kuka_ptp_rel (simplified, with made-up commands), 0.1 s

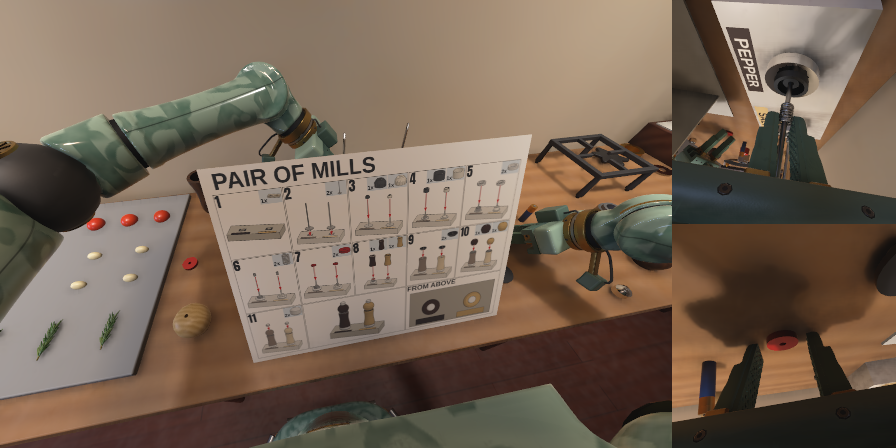R joints 87 104 -100 127 79 -38 25, 411 -435 16, 59 16 -79, -26 97 1, 42. L joints 97 9 -87 67 131 -74 -23, 560 -93 104, -6 -60 -80, 100 -9 0, 11. Torso joints 281. Base. Head -9 51. Camera 165 -13 431, 62 -10 -77, -16 -99 0

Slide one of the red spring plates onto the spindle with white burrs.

R: PTP_REL {A1 -0.05, A2 0.04, A3 -0.05, A4 -0.01, A5 -0.05, A6 0.10, A7 -0.04}
R: GRIP(1.9)
L: PTP_REL {A1 -0.75, A2 -0.11, A3 -0.05, A4 -0.24, A5 -0.61, A6 0.45, A7 -0.50}
L: GRIP(0.3)
